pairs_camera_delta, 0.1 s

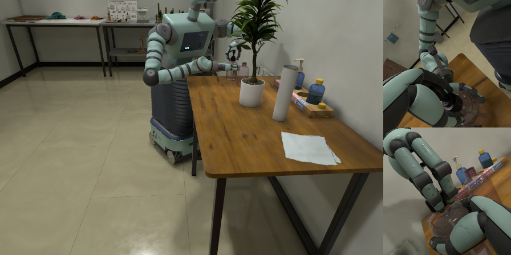R 247 -352 1394, 70 -15 70, 70 36 -62, 34, tips 16 18 103, 20 65 103, 5 63 105. L 235 -390 1354, -2 87 50, 98 -7 16, 36, tips 13 -15 105, 20 -63 105, 5 -63 105. Base. Camera 1180, 2 -87 -49

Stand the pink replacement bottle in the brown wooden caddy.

R: position x=+1 y=+5 z=+2 rotation rx=+0.1 ry=-0.1 rz=+0.3 grip=-14 thumb thumb_x=+3 thumb_y=+46 thumb_z=-24 index index_x=-3 index_y=-30 index_z=-8 middle middle_x=-1 middle_y=-19 middle_z=-7 | L: position x=+0 y=+0 z=+0 rotation rx=+0.3 ry=-19.1 rz=-10.9 grip=+1 thumb thumb_x=+0 thumb_y=+0 thumb_z=+0 index index_x=+0 index_y=+0 index_z=+0 middle middle_x=+0 middle_y=+0 middle_z=+0 | base forward=+0 left=+0 turn_left=+0.0
